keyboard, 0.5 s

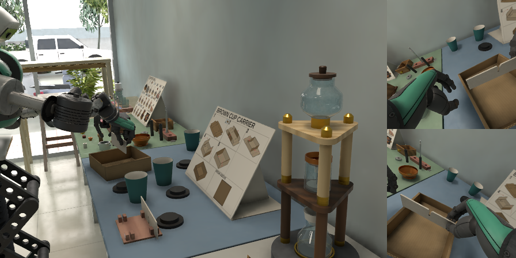R -300 424 1461, -15 97 21, 85 1 53, 0, tips 15 40 124, 24 55 125, 6 53 125, -10 42 56, -22 42 51. L -410 434 1634, 13 97 -22, -85 -1 -53, 23, tips 15 -28 124, 24 -66 125, 6 -66 125, -10 -40 66, -22 -39 59. Base. Camera 557, -1 25 97, 100 4 0

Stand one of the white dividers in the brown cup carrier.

R> a1 f11 w1 thumb 0 -1 0 ring 0 1 -1
